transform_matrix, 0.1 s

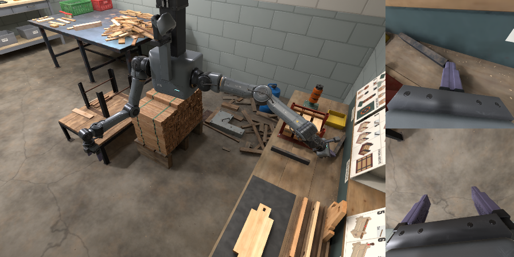R 536 -358 603, 0 0 -100, 0 100 0, 94. L 52 1032 873, -41 69 -59, 91 23 -35, 0. Base. Camera 1106 679 1746, -67 -33 -66, -45 89 2
right matrix: -1.000 0.000 0.000 0.536 0.000 1.000 -0.001 -0.358 0.000 -0.001 -1.000 0.603; gripper: 0.094
left matrix: 0.104 0.908 -0.407 0.052 0.681 0.233 0.695 1.032 0.725 -0.349 -0.593 0.873; gripper: 0.000
base: 0.000 0.000 0.000

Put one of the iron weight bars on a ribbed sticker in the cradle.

right matrix: -1.000 0.001 0.000 0.536 0.001 1.000 0.000 -0.357 0.000 0.000 -1.000 0.604
left matrix: 0.108 0.830 -0.547 0.041 0.685 0.336 0.646 1.025 0.720 -0.444 -0.533 0.873
base: 0.000 0.000 -0.001
